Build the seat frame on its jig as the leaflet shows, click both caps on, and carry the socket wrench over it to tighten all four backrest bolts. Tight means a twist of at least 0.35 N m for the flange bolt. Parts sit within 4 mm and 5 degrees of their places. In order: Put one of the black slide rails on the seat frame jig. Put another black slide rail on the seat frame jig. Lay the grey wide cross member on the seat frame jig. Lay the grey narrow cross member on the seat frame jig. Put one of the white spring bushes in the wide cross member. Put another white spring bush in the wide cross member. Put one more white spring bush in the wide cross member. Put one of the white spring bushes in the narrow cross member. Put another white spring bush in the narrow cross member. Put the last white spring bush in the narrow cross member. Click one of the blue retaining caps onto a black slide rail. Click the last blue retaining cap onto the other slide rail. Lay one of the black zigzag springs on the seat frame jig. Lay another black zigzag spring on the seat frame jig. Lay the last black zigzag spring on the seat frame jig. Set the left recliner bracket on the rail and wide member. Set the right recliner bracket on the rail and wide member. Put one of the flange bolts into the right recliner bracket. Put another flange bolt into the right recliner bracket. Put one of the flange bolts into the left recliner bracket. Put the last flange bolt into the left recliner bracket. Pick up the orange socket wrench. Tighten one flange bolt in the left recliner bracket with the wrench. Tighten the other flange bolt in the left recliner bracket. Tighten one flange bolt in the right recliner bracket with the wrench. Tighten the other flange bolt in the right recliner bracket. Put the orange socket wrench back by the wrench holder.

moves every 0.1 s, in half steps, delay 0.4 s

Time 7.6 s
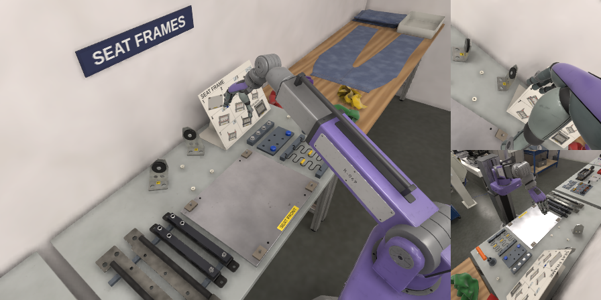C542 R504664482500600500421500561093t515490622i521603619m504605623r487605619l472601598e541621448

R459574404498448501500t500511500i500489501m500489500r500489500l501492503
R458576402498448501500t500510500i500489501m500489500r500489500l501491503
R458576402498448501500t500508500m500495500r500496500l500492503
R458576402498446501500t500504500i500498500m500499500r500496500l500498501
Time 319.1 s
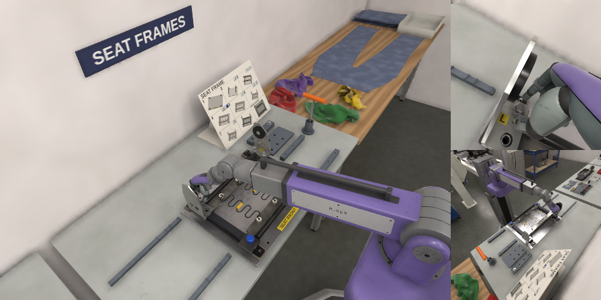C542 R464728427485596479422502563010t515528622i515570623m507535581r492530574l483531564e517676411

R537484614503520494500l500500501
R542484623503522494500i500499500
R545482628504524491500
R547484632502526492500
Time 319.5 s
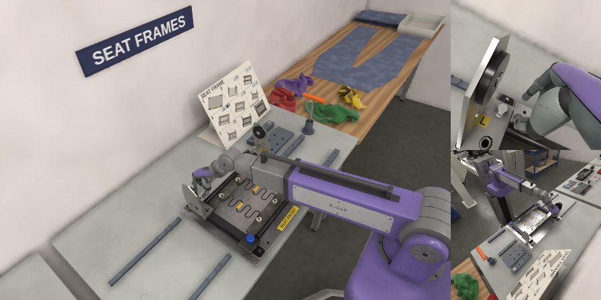C542 R466726437485597480425502567010t515528622i516570623m506536587r491532579l482532570e518675416

R549486631502528492500
R551486630503530494500i499499500
R551486627502532495500
R554488628500536496500
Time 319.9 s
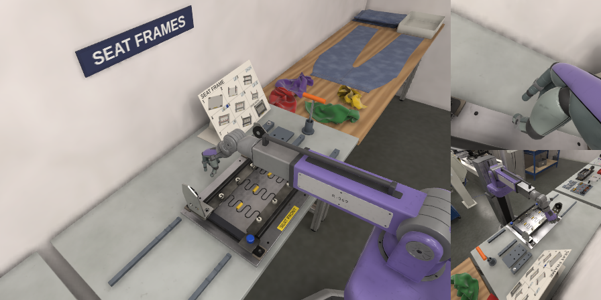C542 R474723462487598483437505577009t515528622i516569623m506536587r491532579l482532570e520671433

R558490626500540496500t500504499i500499500m500500499
R563492623501544497500t501508498i501495500m500498496r500499496l501499497
R568496620500552500500t500499500i500499500m500499500r500499499l500500501
R575498616501560502500t500501500i500499500l500500501
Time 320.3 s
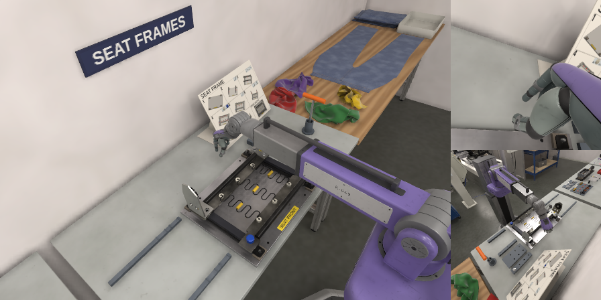C542 R484721489488598486455507589009t515528622i515568623m506536587r491532579l482532570e523668452

R580504609502562504500t499495501i499502500m500501502r500500501l500501502
R589510604503562505500i500501500
R594516597503558505500
R600522591505554504500t500499500
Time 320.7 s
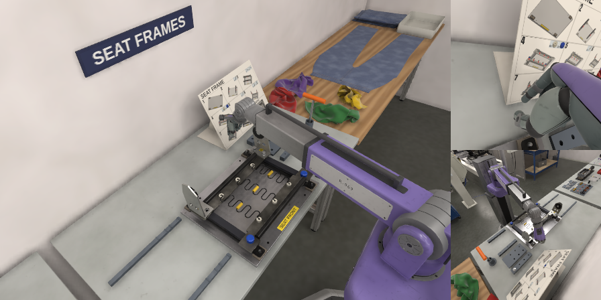C542 R497720514484598489486509599004t515532621i515565623m506535585r491531577l482532569e527667470

R603530585505548502500
R609536577507542501500
R605536570507536501500
R597536565506532499500
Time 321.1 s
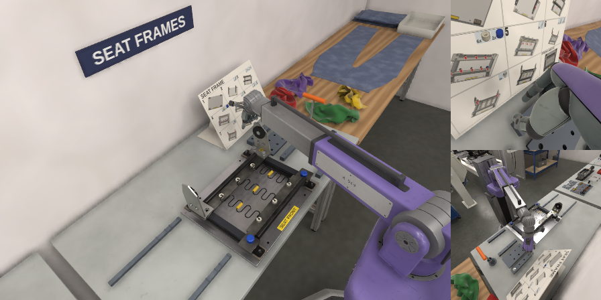C542 R515722535478597497527509596008t515528622i515567623m506536587r491531579l482532570e534669486

R580534559504528500500
R552528549504520500500
R528520535502512499500
hold
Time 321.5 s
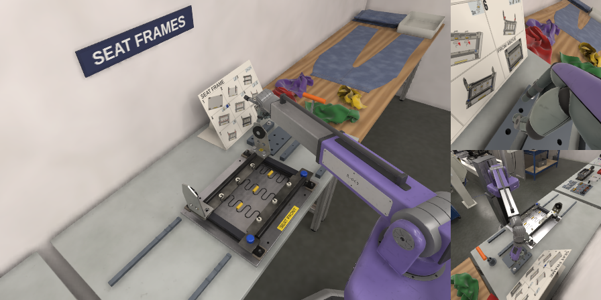C542 R533728550477597506550506586008t515528622i515567623m506536587r491531579l482532570e545676498

R504500503502502499500
hold
hold
hold
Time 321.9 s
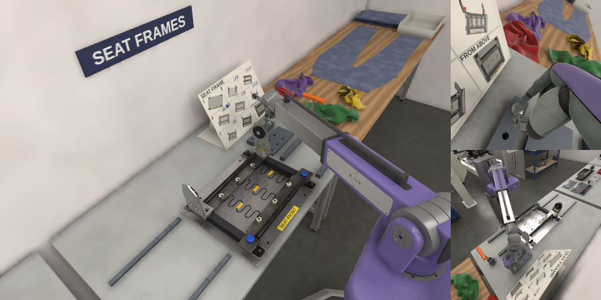C542 R545735561478597511563505578008t515528622i515567623m506536587r491531579l482532570e551682508

hold
R499498498
R498498496
hold
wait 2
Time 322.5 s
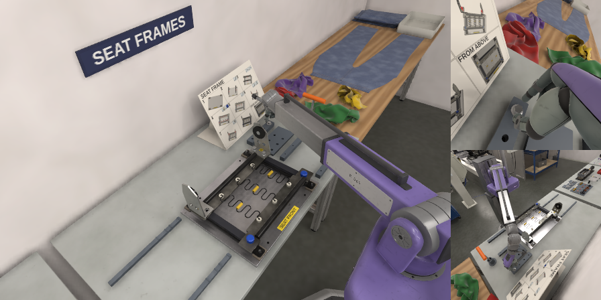C542 R545735561479597512563504578008t515528622i515567623m506536587r491531579l482532570e551682508

R506508503498494501500
R511518508497490499500
R511524508500492500500
R505520504500496500500
R502518499
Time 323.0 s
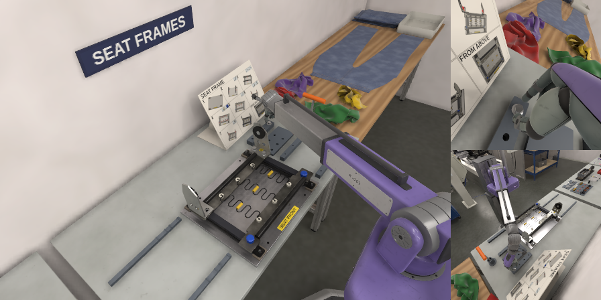C542 R545735561479597512563504578008t515528622i515567623m506536587r491531579l482532570e551682508

R502514499
hold
hold
R501498497
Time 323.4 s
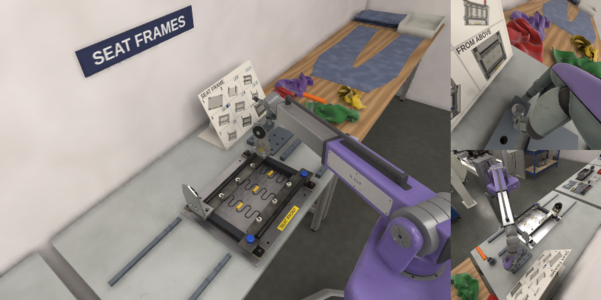C542 R546739562478597510559505581008t515528622i515567623m506536587r491531579l482532570e553686509

hold
hold
Rt500503500i500499500
Rt500505500i500498500
Ri500497500
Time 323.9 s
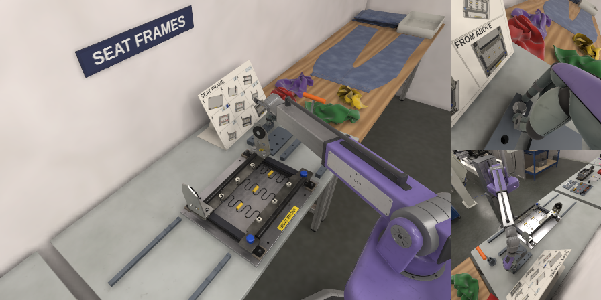C542 R547742562478597510559505581008t515528622i515567623m506536587r491531579l482532570e553688510

Rt500504500i500496499
Rt500504500i501496499
Rt500504500
Rt500500499i499505501
Rt501504498i500500501m500499498r500499497l500500499
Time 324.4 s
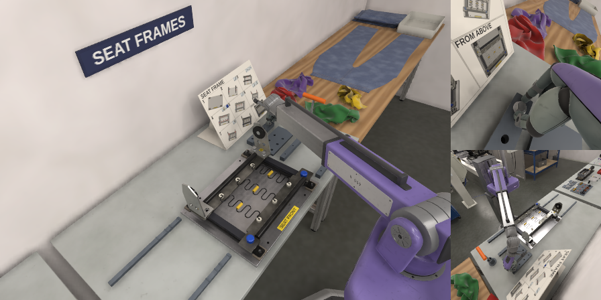C542 R547742562478597510559505581003t515532622i515565623m506536587r491531579l482532570e553688510

Rt500506497i500496499m500498496r500499496l501499496
Rt501507498i501494499m500498496r500499496
Rm500498496r500499496l502499496
Rm500498496r500499496l501500496
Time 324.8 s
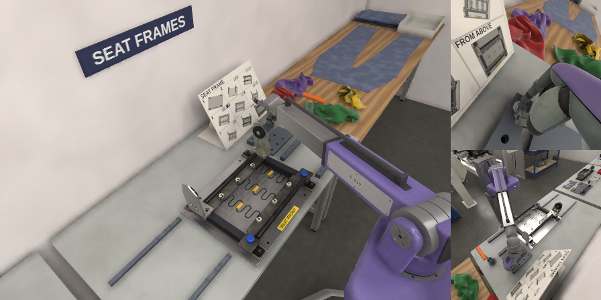C542 R547742562478597510559505581001t515534622i516564622m506536587r491531579l482532570e553688510

Ri501495499m500498496r500499496l501500496
Rm500499496r500499496l501500496
Rm500499496r500499496l501500497
Rm500499496r500499496l500500497
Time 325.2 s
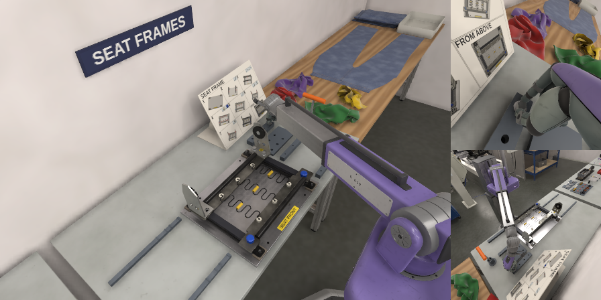C542 R547742562478597510559505581000t515536621i516564622m506534582r491530574l483531565e553688510

Rm500499496r500499496
R500492500
R500470500
R495446496500498500500i500496499m500501498r500501498
R477426478500492500500
